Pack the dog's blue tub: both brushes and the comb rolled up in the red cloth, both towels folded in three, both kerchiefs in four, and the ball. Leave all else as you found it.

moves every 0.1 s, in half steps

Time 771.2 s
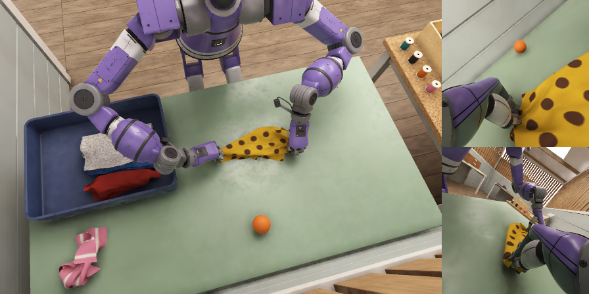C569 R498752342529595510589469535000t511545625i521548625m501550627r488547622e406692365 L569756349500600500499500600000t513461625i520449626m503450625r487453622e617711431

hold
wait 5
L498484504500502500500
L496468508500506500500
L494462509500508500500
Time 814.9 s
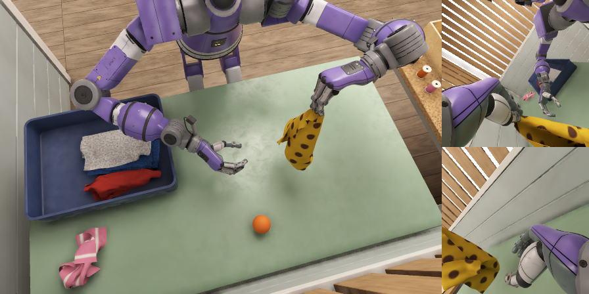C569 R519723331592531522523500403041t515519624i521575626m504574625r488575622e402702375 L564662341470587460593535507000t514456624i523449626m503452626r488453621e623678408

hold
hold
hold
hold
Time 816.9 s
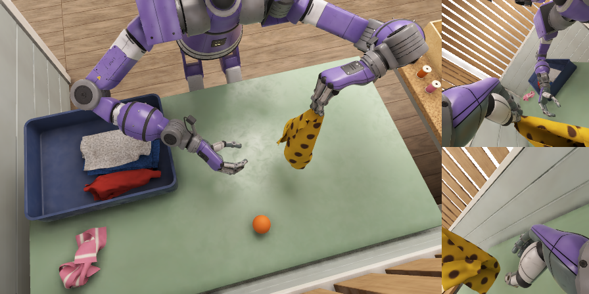C569 R519723331592531522523500403041t515519624i521575626m504574625r488575622e402702375 L564662341470587460593535506000t514456624i523449626m503452626r488453621e623678408

hold
hold
hold
hold
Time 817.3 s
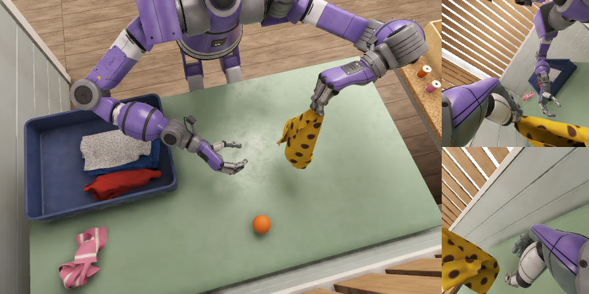C569 R519723331592531522523500403041t515519624i521575626m504574625r488575622e402702375 L564662341470587460593535507000t514456624i523449626m503452626r488453621e623678408

hold
hold
hold
hold
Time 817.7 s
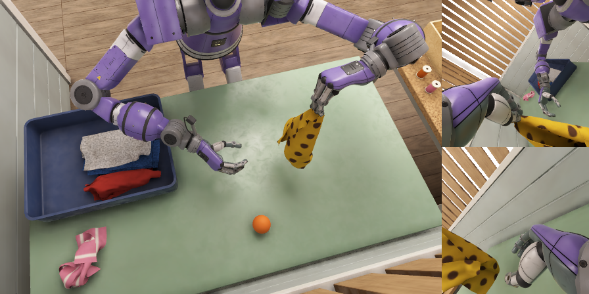C569 R519723331592531522523500403041t515519624i521575626m504574625r488575622e402702375 L564662341470587460593535507000t514456624i523449626m503452626r488453621e623678408

hold
hold
hold
hold
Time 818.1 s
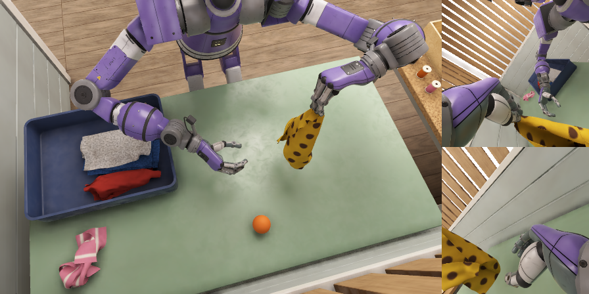C569 R519723331592531522523500403041t515519624i521575626m504574625r488575622e402702375 L564662341470587460593535507000t514456624i523449626m503452626r488453621e623678408

hold
hold
hold
hold
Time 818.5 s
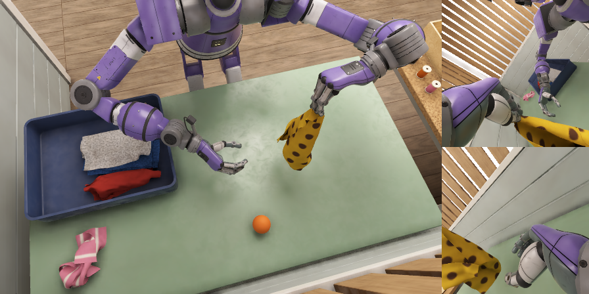C569 R519723331592531522523500403041t515519624i521575626m504574625r488575622e402702375 L564662341470587460593535506000t514456624i523449626m503452626r488453621e623678408

hold
hold
R512496497501490497500t500505500i500494500m500495500r500495500
R524492493504478495500
R525490488504474495500i500495500m500495500r500495500
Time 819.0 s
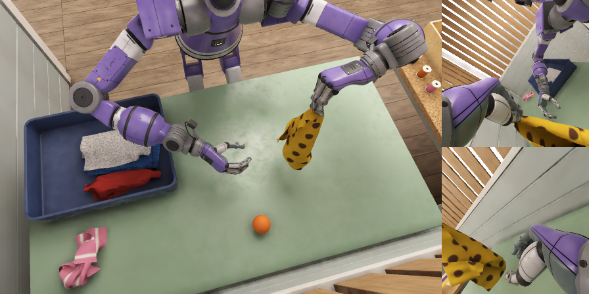C569 R523721331590528532533501406032t515523624i521570626m504570625r488571622e404696369 L564662341470587460593535507000t514456624i523449626m503452626r488453621e623678408

R522490485504476495500t500501500m500499500
R523488487504474495500t501509498i499494498m500498499
R527488489504470495500t500499500i500499500m501500500
R529488490504468495500t501507499i500496499m500497500
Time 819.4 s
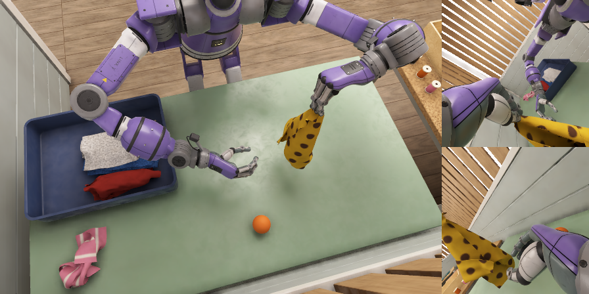C569 R528718329583523551552501415026t515526624i521566625m504568625r488569622e414678355 L564662341470587460593535507000t514456624i523449626m503452626r488453621e623678408

R530490491504466495500t500498501i500503501m500500501
R532490493504466495500
R535490495504468495500
R538488496504468495500i500501500m500501500
